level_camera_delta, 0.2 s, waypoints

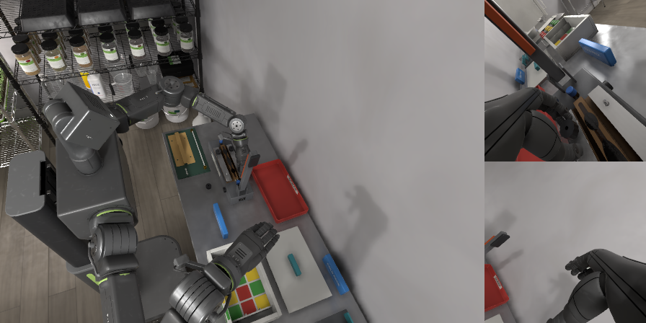R 66 635 245, 33 87 37, 57 -50 65, 81, tips 13 -10 103, 18 89 104, 3 90 105, -11 90 102, -24 88 86. L 64 1044 738, -1 100 2, -36 -2 93, 32, tips 13 -16 105, 20 -61 106, 5 -62 106, -8 -33 55, -18 -33 49. Base. Camera 1978, 5 80 59, 100 -7 0

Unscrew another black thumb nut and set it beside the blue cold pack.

R501501499 L501499498498560500491t500494500i500506500m500505500r500499501l501500500
